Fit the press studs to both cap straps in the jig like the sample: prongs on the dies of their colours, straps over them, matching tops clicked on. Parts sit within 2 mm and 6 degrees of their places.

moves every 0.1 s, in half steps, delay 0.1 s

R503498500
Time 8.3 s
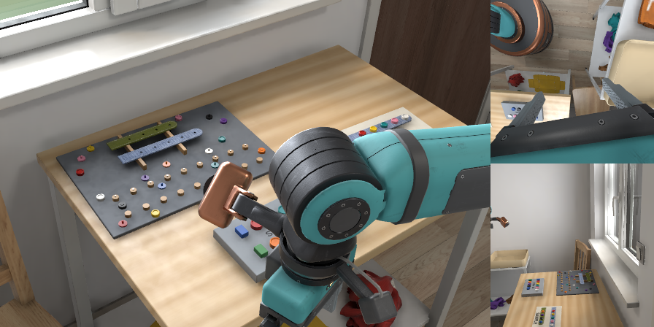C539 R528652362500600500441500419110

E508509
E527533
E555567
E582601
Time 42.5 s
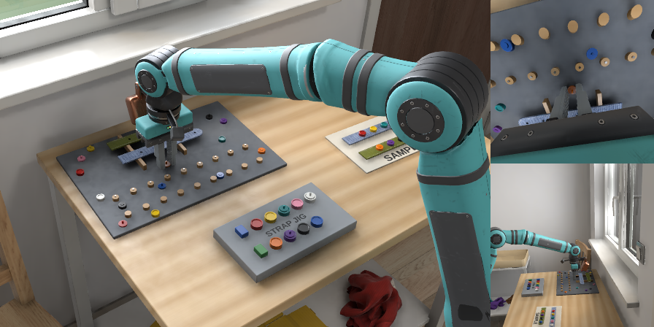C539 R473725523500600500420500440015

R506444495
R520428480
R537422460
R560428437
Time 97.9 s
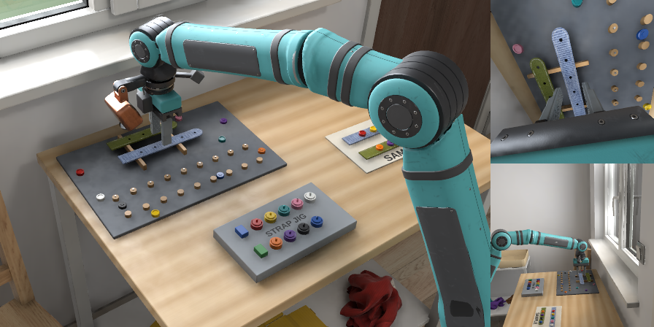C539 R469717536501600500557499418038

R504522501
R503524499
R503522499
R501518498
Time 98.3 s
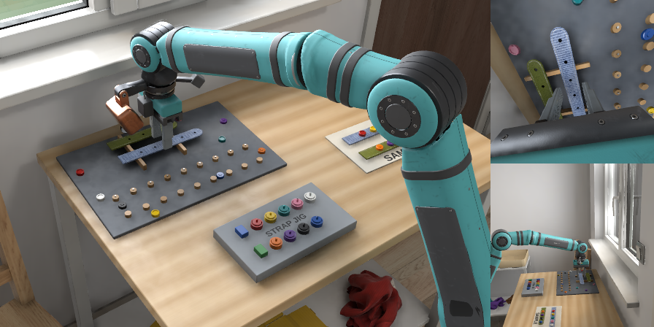C539 R470720536501600500557499418038

hold
hold
hold
hold
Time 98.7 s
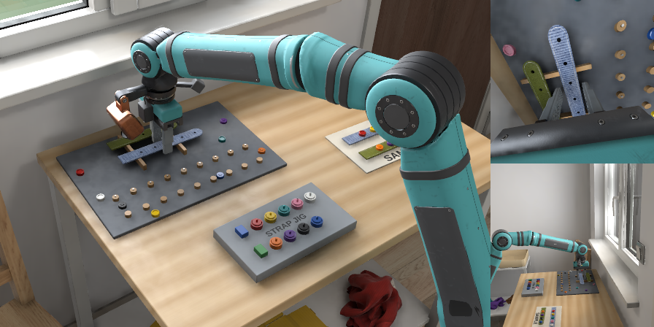C539 R470723536501600500557499418038

R501498498502500501486
hold
hold
hold
R501490498
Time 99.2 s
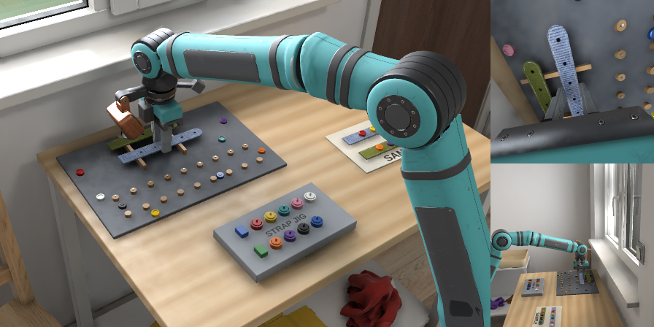C539 R470723536500600500557500418027

R501480498
R504462498
R505444496
R520430485
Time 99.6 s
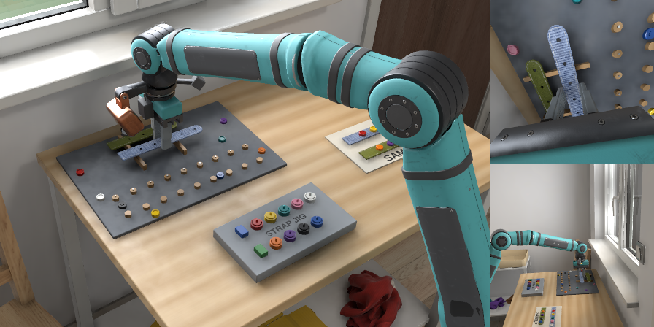C539 R470718536500600500557500418027

R541422465
R566428444
R586442426499498502500
R599464417
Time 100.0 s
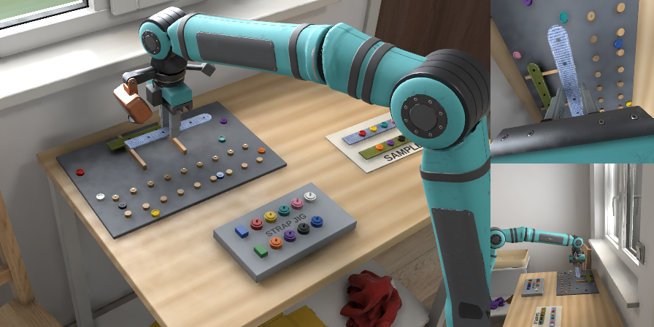C539 R479707528500600500557500418027

R605480412
R607490411
R605496410
R605498410500498497500
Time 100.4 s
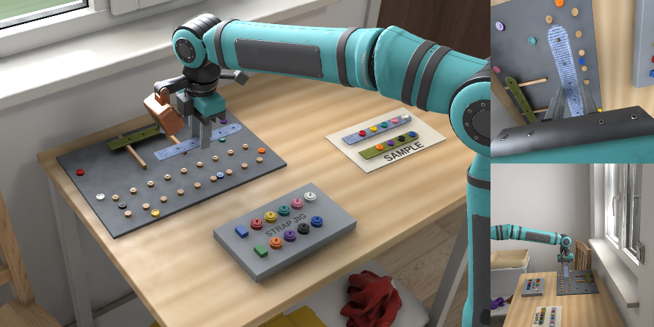C539 R496705514499600500558500418027

R605498410
R605500410
R607502409
R605510413
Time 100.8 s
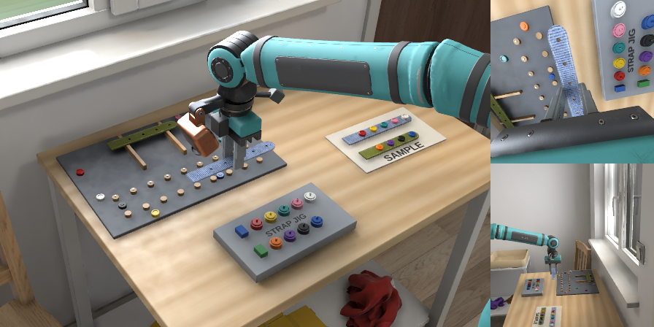C539 R513705499500600500558500419027

R600516417500498500500
R587526427
R571534440
R548536458
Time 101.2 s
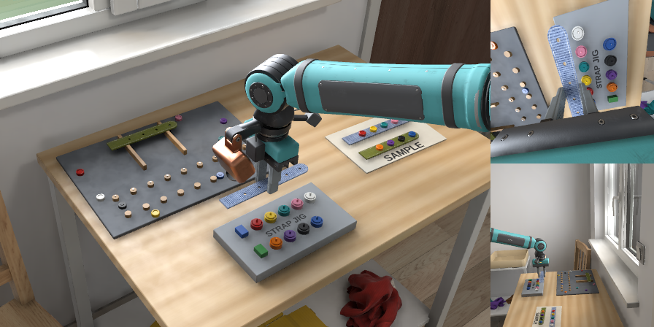C539 R528709486500600500559500419027

R528534476
R513524489
hold
hold
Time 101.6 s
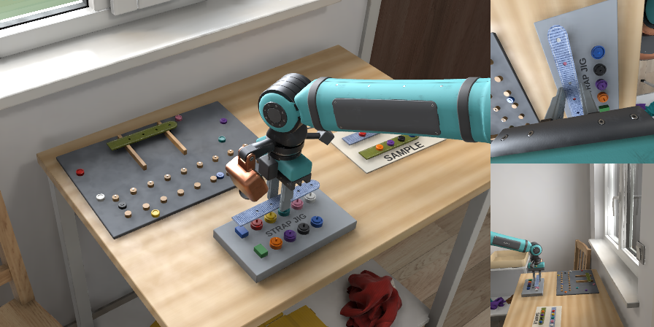C539 R532714483500600500559500419027

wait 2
R501506498500498500500
R501512498
R501522498
R501524498
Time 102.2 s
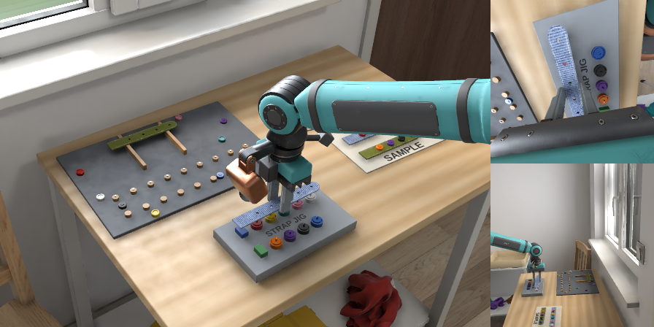C539 R532715483500600500560500420027

R501520498
R503514500
R503508500
hold
